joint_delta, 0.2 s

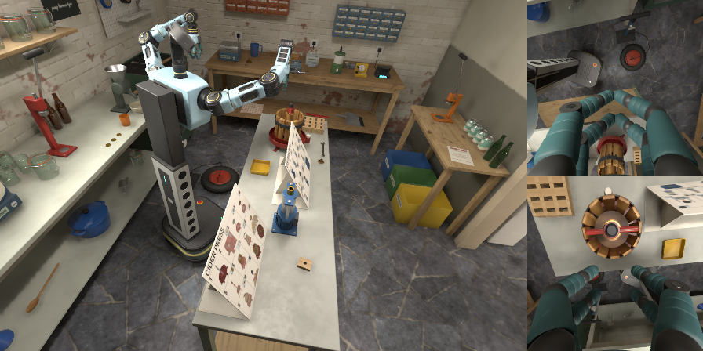R joints 115 43 -94 69 -77 110 2, 535 -298 387, -3 -1 -100, -90 -43 3, 42, tips 19 -29 131, 19 29 131, -19 28 131, -19 -29 131. L joints 139 60 -98 106 -55 115 72, 363 261 458, 0 0 -100, 94 34 0, 0, tips 19 5 130, 19 -8 130, -19 -6 130, -19 7 130. Torso joints 777. Base. Camera -740 -1153 1022, 61 45 -66, 63 -77 6

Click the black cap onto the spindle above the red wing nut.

done
